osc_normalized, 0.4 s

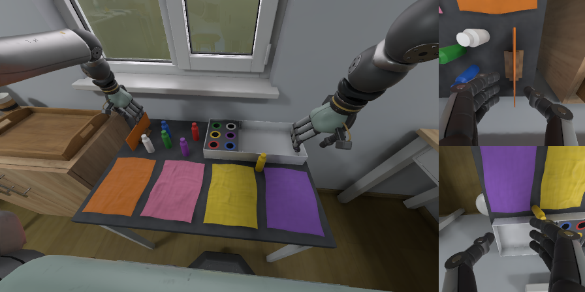R 470 -242 233, 17 0 -99, 1 100 0, 61, tips 0 -40 145, 23 39 146, 0 39 146, -23 39 146. L 658 454 141, 17 0 -99, 10 99 1, 41, tips 0 30 144, 23 -29 147, 0 -29 147, -23 -29 147. Base. Head 5 48. Camera 133 7 570, 66 6 -75, 9 -100 0

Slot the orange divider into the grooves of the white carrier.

[-0.010, -0.025, -0.012, 0.002, -0.012, -0.001, 0.00, 0.000, -0.016, -0.002, 0.000, 0.010, 0.000, 0.000, 0.010, 0.000, 0.000, 0.010, 0.000, 0.037, 0.019, -0.046, -0.029, -0.005, 0.128, 0.36, 0.000, 0.033, 0.008, 0.000, -0.013, -0.002, 0.000, -0.013, -0.002, 0.000, -0.013, -0.002, 0.000, 0.000, 0.000, 0.000, 0.000]
